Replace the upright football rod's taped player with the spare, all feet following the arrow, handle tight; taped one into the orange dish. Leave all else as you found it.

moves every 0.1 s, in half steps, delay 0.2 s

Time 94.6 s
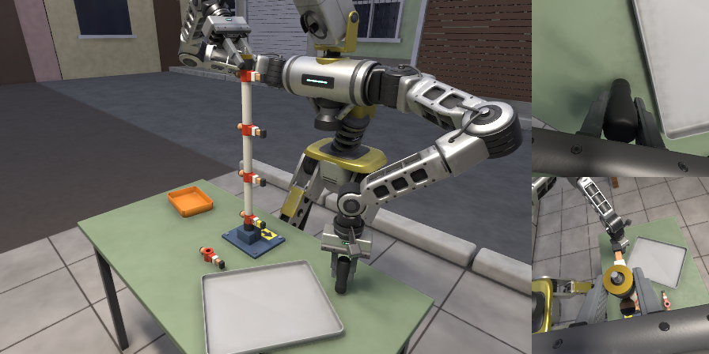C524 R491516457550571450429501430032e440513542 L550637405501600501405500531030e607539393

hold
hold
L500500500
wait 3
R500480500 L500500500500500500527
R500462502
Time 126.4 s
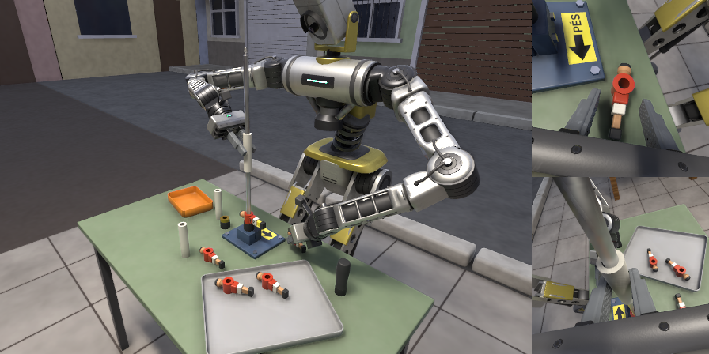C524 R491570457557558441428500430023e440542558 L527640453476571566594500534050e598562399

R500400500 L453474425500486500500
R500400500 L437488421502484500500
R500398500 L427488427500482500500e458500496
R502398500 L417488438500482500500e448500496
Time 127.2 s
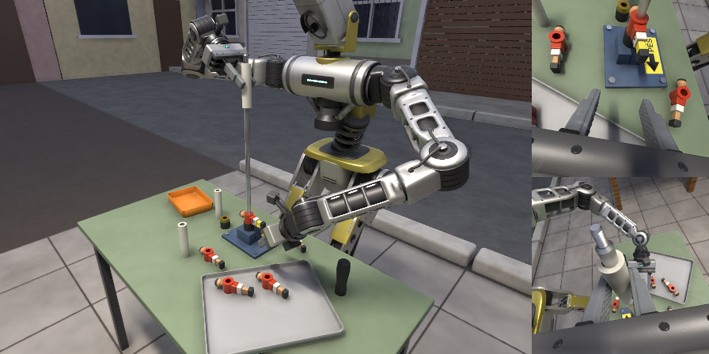C524 R491525457557558442429500430023e438524551 L502626428463571560585499553050e588557396

R500398500 L399490506498480500500
R500402500e516442471 L404498521498482500500
R496408499 L418510526500484500500
R470430495 L451526518500490502500
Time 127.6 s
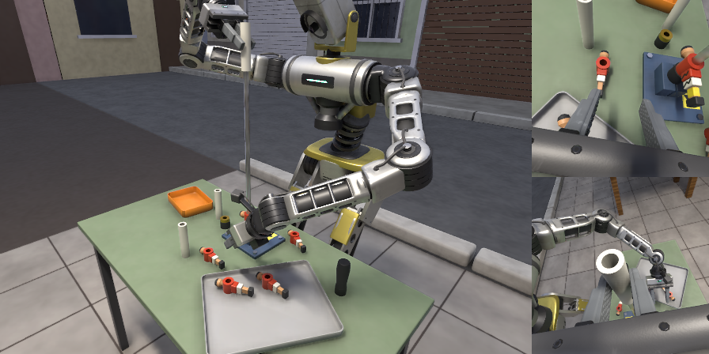C524 R491503457557558442429500430023e440513544 L480624426455571554576499564050e572558399

R440456490 L483538506
R414488486 L498528500498498500500
R404516486
R419552489
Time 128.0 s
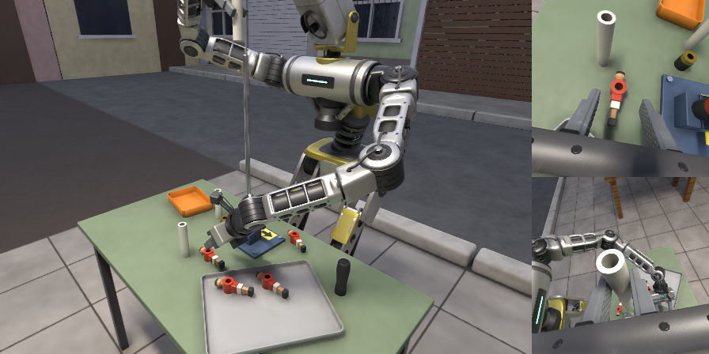C524 R484487456558557442429501430023e442505539 L468628430451571551571499570050e562562404

R444582491
R472600495
R491606498
R500608500e492552541
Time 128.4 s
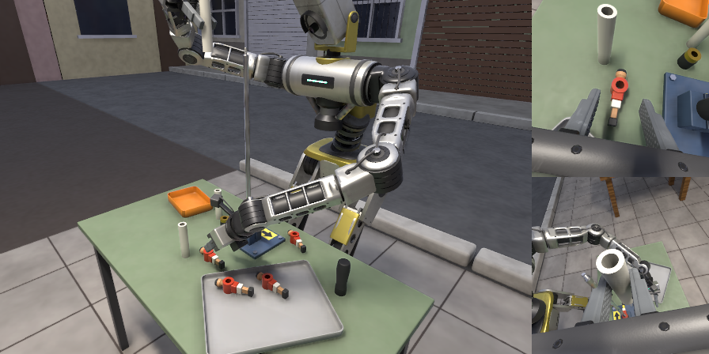C524 R467497453558557442429500430023e440512540 L468630430451571550571500571050e562562404

R500608502e495548540
R500608502e498546533
R500608500
R500606500
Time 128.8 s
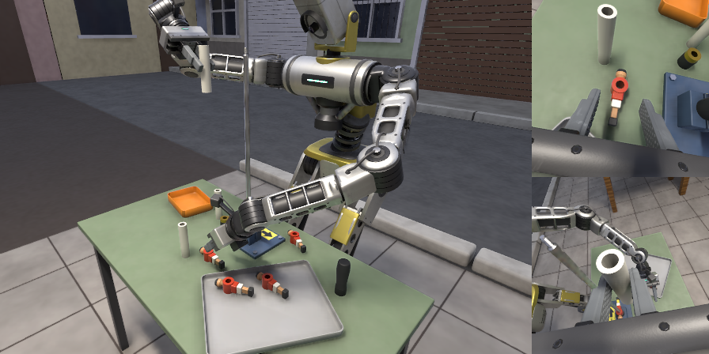C524 R466521453557557441428500430023e438524548 L468630430451571550571500571050e562562404

R500608500
R498608500
R498608500
R500608500
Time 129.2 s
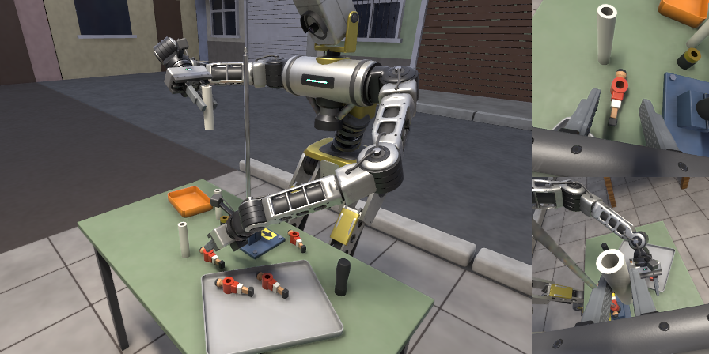C524 R466545453557557441429500430023e438535554 L468629430451571550571500570050e562562404

R500608500e506532509
R500608500
R500608500
R500608500
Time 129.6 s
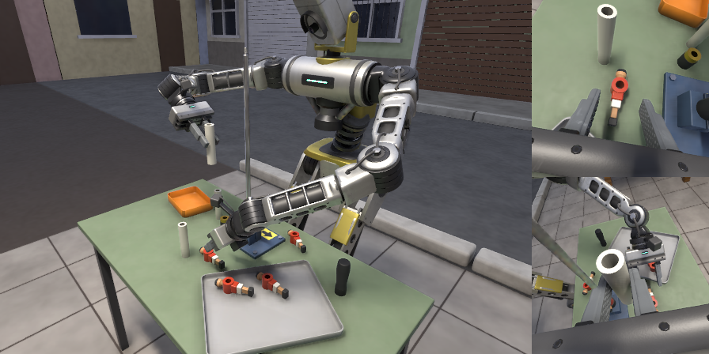C524 R466566453558557442429500430023e440543557 L468630430451571550571500571050e562562404

R500606500
R500608500
R500608500
R498608500
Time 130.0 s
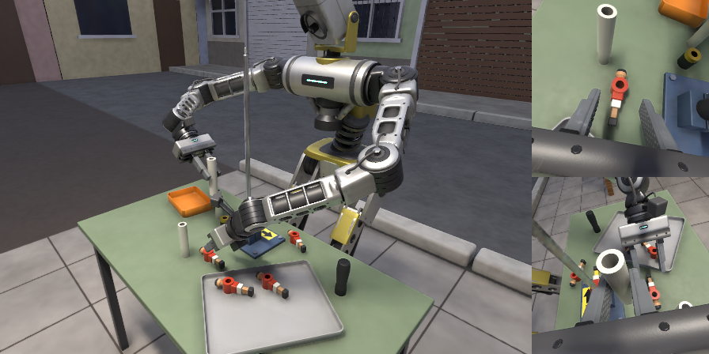C524 R466593453558557442429500430023e442553557 L468630430451571550571500571050e562562404

R500606500
R500600500
R500590500
R500564500e512524481
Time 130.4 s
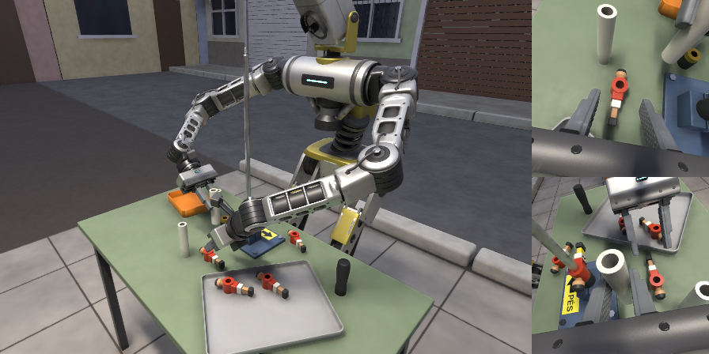C524 R466617453558557442429500430023e446564553 L468630430451571550571500571050e562562404

R500538500
R498522500
R500518502
R500510500
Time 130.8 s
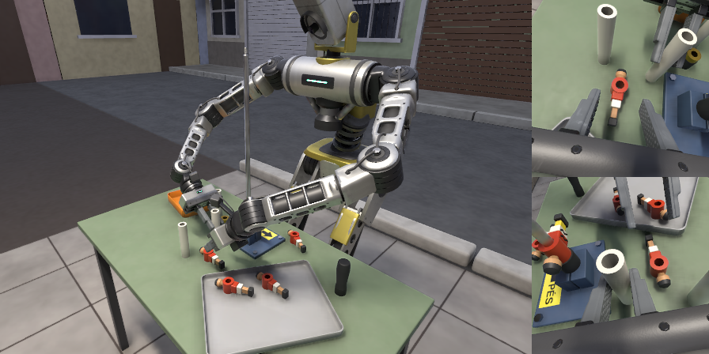C524 R466632453558557441429500430023e449570549 L468630430451571550571500570050e562562404

hold
hold
R500500500
hold
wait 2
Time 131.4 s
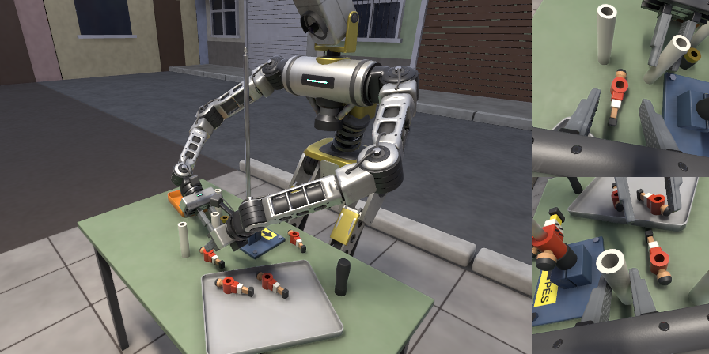C524 R466634453558557442429500430023e450571549 L468630430451571550571500571050e562562404

R500500500500500500531
hold
hold
hold
hold
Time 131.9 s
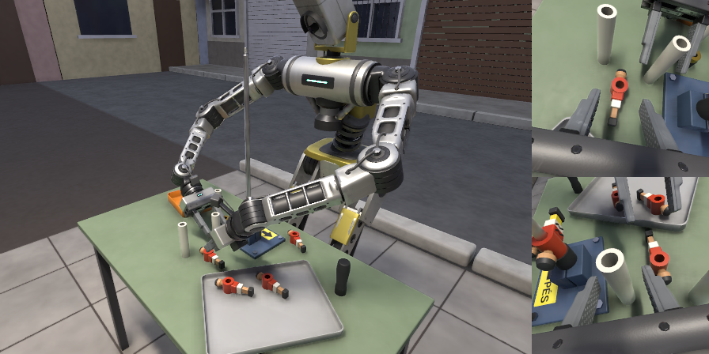C524 R466634453557557442429500430054e450571549 L468630430451571550571500570050e562562404

hold
hold
hold
hold
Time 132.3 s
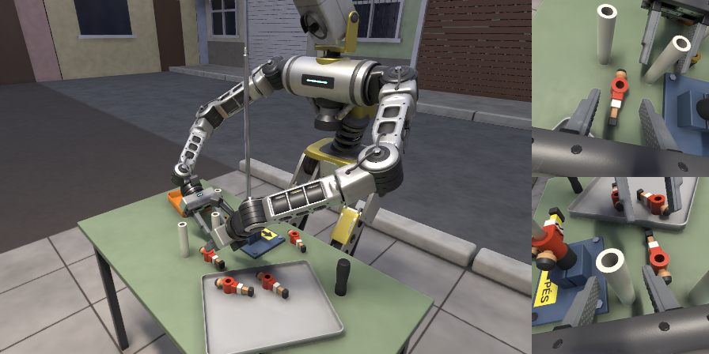C524 R466634453557557442429500430054e450571549 L468630430451571550571500570050e562562404

R500482500
R500456500
R500428500
R503406503500500500504
R516416525505498505500
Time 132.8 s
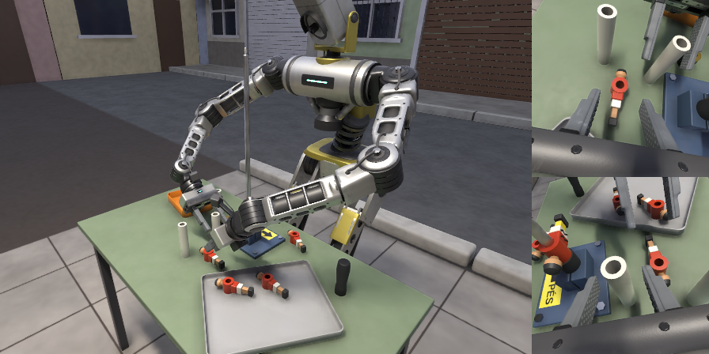C524 R466629453557557442428500430054e448569550 L468630430451571550571500570050e562562404

R538442553513498511500
R550484568516500515500
R553522572516500515500
R547556542511500510500
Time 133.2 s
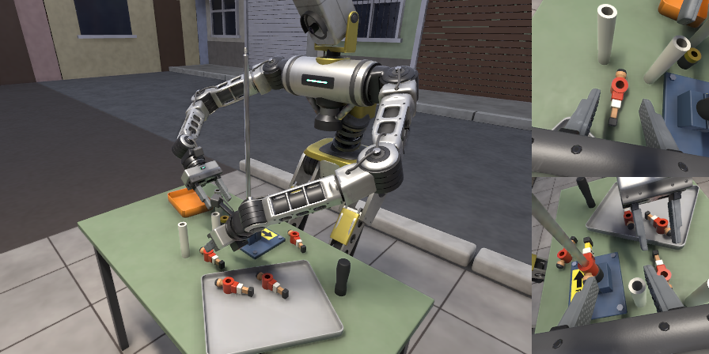C524 R470612459555563445429500430058e444558559 L468630430451571550571500570050e562563404

R537576501
R541560467e502534450
R551526448
R546504452
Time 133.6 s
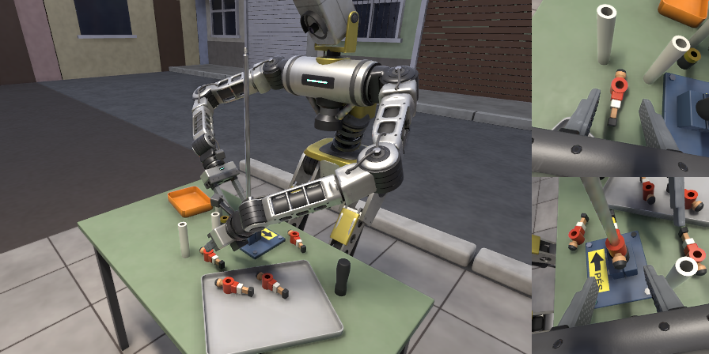C524 R480623468550571450429500430058e445558562 L468629430451571550571500570050e562563404

R531500468
R517500484
hold
hold
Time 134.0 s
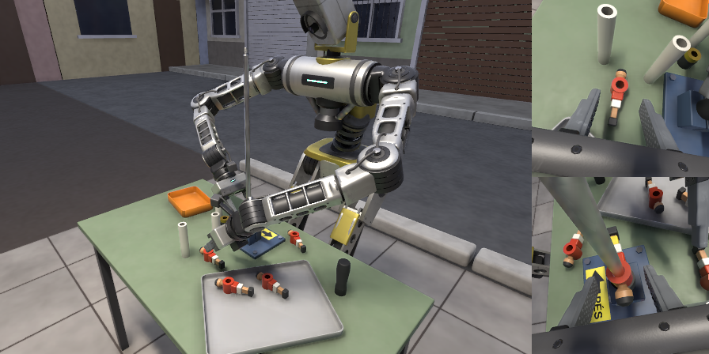C524 R490626458550571450429500430058e445562551 L468630430451571550571500571050e562562404

R500500500500500500464
hold
hold
hold
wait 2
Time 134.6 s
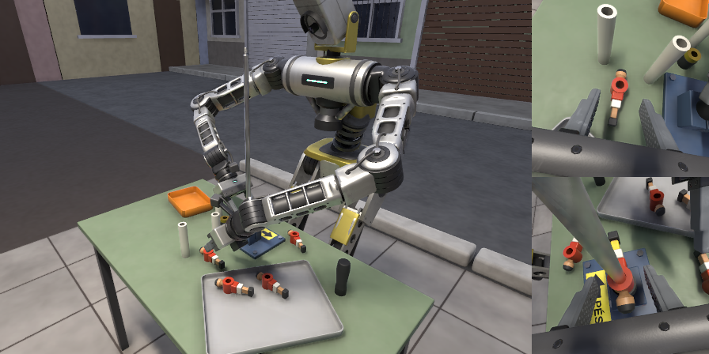C524 R491626457550571450429500430049e445562550 L468630430451571550571500570050e562562404

hold
R500500500
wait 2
R500476500 L493520506
R500448500 L488540511
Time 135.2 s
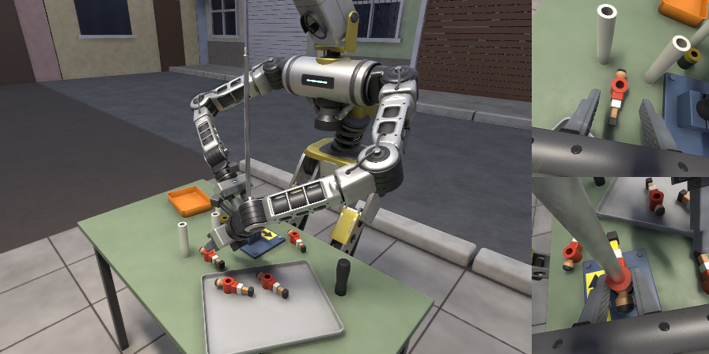C524 R490626457550571450429500430027e445562550 L468630430451571550571500570050e562562404

R500420500 L485552516
R500402500 L483554516500498502500
R500392500 L488546511
R500392500 L495534503
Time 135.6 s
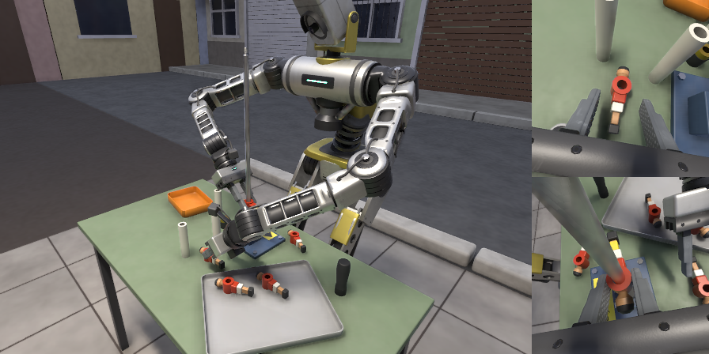C524 R490613457550571450429500430027e443558552 L466638432451571550571499570050e559567409

R500392500e486450503 L500518500
R500392500 L500508502500500500463
R502392500
R500394500
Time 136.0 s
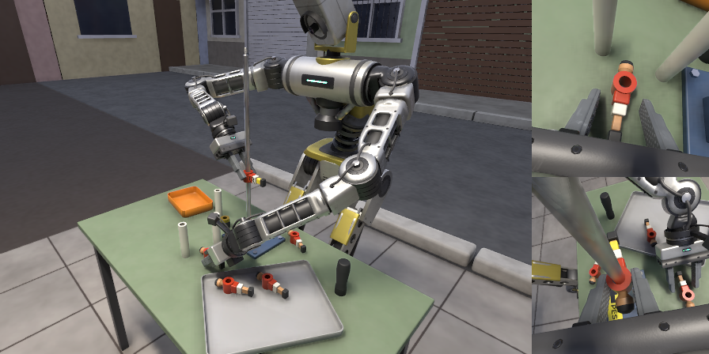C524 R490589457549571450428500430027e440548553 L465645433450570550571500571050e556572414

R500392500 L500500498
R500392500
R500392500 L500500500500500500494
R502392500e498450484 Le498500500
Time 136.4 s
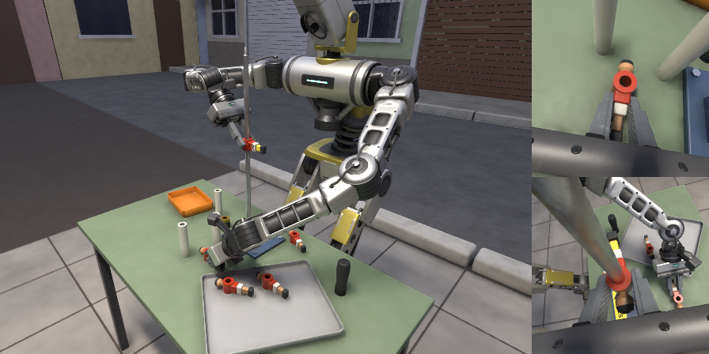C524 R490565457549571450428500430027e438538552 L465645433450570550570500571018e555572414

R502392500e500446482
R500392500 L500496500
R500394500 L500476500
R500392500 L500452498
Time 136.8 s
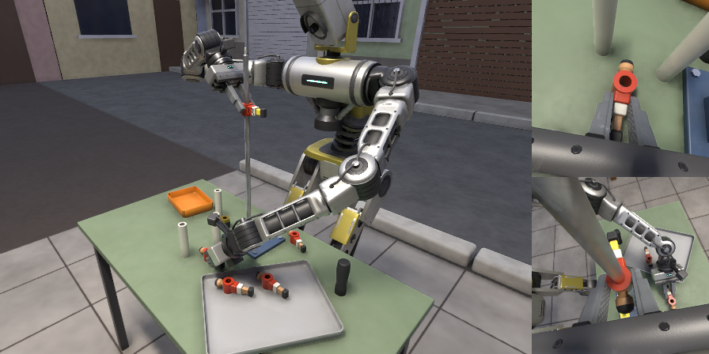C524 R490541457550571450429501430027e438528549 L465645433450570550571500571018e555572414

R500392500 L500426500
R502392500 L500406502
R500396500 L502398501
R497404505e516446480 L502396501
